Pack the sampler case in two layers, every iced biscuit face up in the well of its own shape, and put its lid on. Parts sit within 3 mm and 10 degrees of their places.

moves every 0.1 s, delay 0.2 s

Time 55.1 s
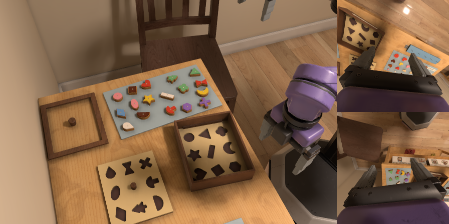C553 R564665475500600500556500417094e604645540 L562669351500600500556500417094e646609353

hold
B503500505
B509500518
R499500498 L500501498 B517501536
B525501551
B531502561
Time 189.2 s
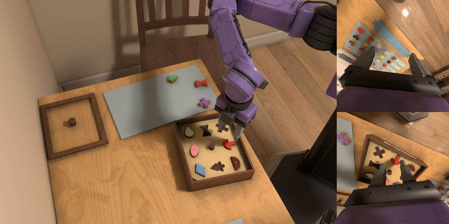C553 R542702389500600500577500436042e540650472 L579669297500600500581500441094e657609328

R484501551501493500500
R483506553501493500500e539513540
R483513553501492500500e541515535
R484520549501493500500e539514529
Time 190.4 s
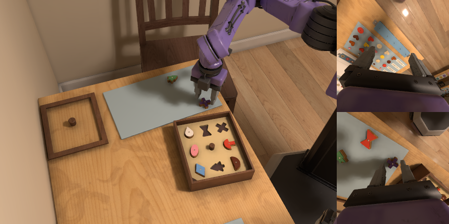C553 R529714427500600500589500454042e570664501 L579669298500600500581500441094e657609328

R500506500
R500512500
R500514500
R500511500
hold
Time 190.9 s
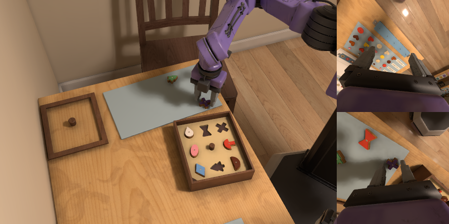C553 R529717427500600500589500454042e570665500 L579669298500600500581500441094e657609328

hold
R500500500
R500500500500500500486
hold
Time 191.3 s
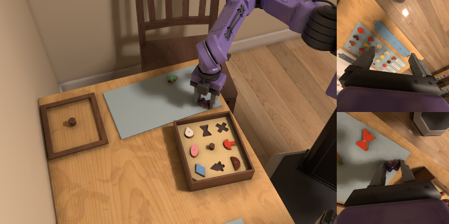C553 R529719427500600500589500454042e570665500 L579669298500600500581500441094e657609328

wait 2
R500498500500500500495
R500492500
R500485500
R501475500
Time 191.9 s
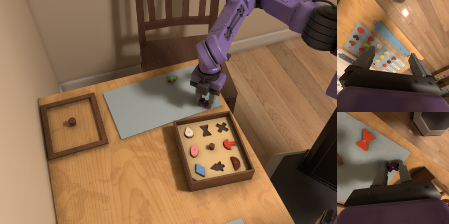C553 R529719427500600500589500454032e570665500 L579669298500600500581500441094e657609328

R501470500
R501477500
hold
R500498500
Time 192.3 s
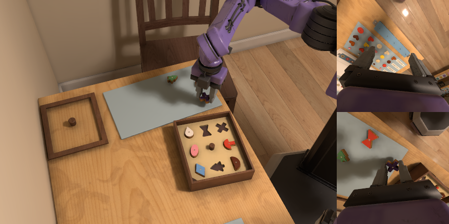C553 R529711427500600500589500454032e569663501 L579669298500600500581500441094e657609328

hold
hold
R503491493500493500500
R506483486500486500500
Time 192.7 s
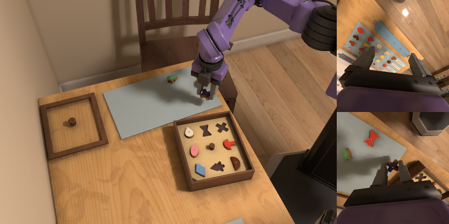C553 R529709427500600500589500454032e569662500 L579669298500600500581500441094e657609328

R509482475500479500500
R512488467500476500500
R515496460500473500500
R517501457500473500500
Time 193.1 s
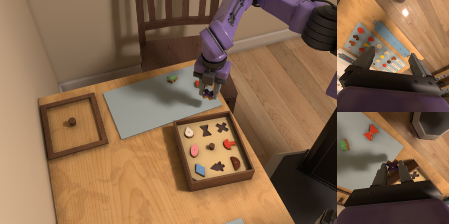C553 R530704423500600500595500467032e565661498 L579669298500600500581500441094e657609328

R516505459499474500500
R514507463499476500500
R511508473499481500500
R507507483499486500500
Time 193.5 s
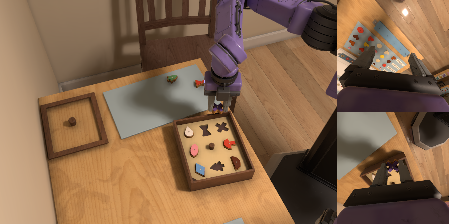C553 R536704408500600501600500501032e553657489 L579669298500600500581500441094e657609328

R503504492
R501502497500497500500
hold
R500500500500500500500
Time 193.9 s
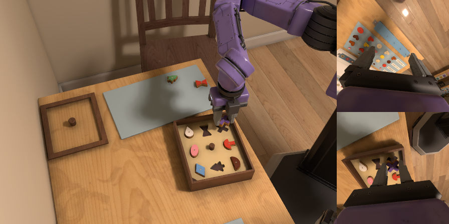C553 R539706400500600500598500521032e548655483 L579669297500600500581500441094e657609328

hold
R500501500
R500507500
R500513500
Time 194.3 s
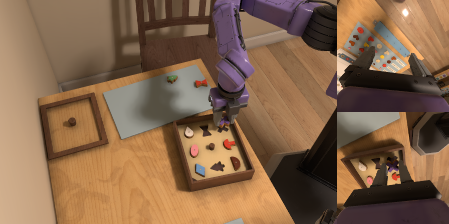C553 R539706400500600500598500522032e547655483 L579669298500600500581500441094e657609328

R500515500
R500513500
R500510500
R500507500
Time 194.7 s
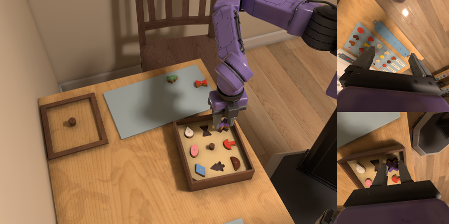C553 R539710400500600500598500522032e547655483 L579669298500600500581500441094e657609328

R501505500
R500503500500500500510
hold
hold
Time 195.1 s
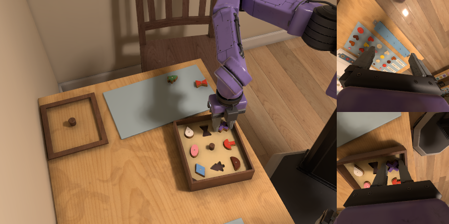C553 R539713400500600500598500522032e547656483 L579669298500600500581500441094e657609328

hold
hold
R501500500500500500492
hold
hold
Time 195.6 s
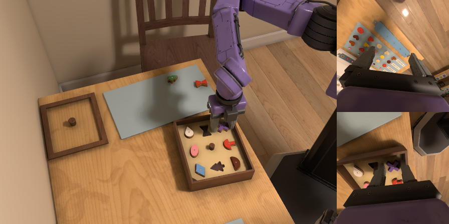C553 R539714400500600500598500522042e547656483 L579669298500600500581500441094e657609328

hold
hold
R500489500
R500478502
R498474509
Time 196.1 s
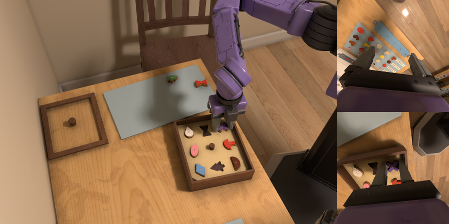C553 R539714400500600500598500522034e547656483 L579669298500600500581500441094e657609328

R495479519500501500513
R492486533
R489491545500502500500
R487496554
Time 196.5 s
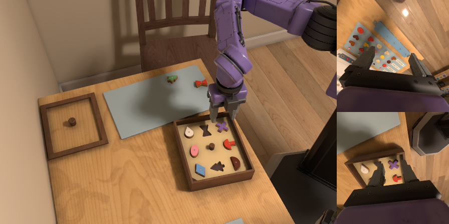C553 R538705404500600500598500521047e550656486 L579669297500600500581500441094e657609328

R486499559501502500500e549522532
R485505561501502500500
R485511561501502500500
R486518557501502500500
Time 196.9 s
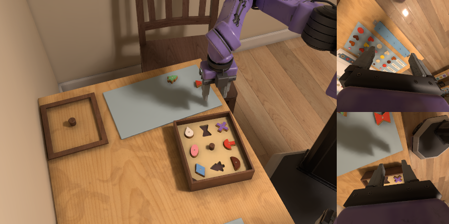C553 R533703424500600499598500519047e565663498 L579669298500600500581500441094e657609328

R488522550501502500500
R492523537
R495520524e519518499
R497513512
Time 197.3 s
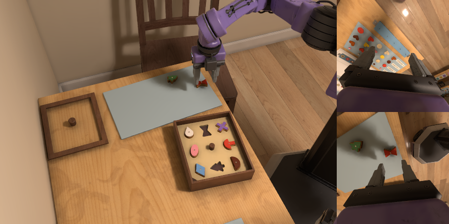C553 R528710444500600499599500516047e583671504 L579669298500600500581500441094e657609328

hold
R500501501
hold
hold
